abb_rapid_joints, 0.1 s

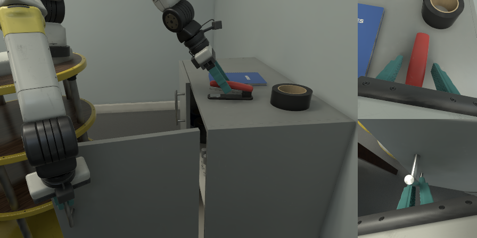R joints -16 78 -32 72 -147 -67 -5, 583 -108 672, -45 12 -88, 25 97 0, 12. L joints -1 47 -31 103 -15 -3 -146, 692 429 847, 46 35 -82, 57 -82 -4, 67. Camera 1101 -267 1114, -60 67 -44, 75 66 -2
T_ROB_R: MoveAbsJ [-16.4,78.4,-31.8,71.8,-146.9,-66.8,-4.5], vmax, fine, tool0;
T_ROB_R: g_MoveTo 11.8;
T_ROB_L: MoveAbsJ [-1.4,46.9,-30.5,103.1,-15.0,-2.6,-146.4], vmax, fine, tool0;
T_ROB_L: g_MoveTo 67.4;

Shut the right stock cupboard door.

T_ROB_R: MoveAbsJ [-18.7,75.7,-31.1,79.4,-143.6,-62.7,-2.6], vmax, fine, tool0;
T_ROB_R: g_MoveTo 0.0;
T_ROB_L: MoveAbsJ [-3.0,42.4,-31.3,105.0,-16.2,0.0,-146.3], vmax, fine, tool0;
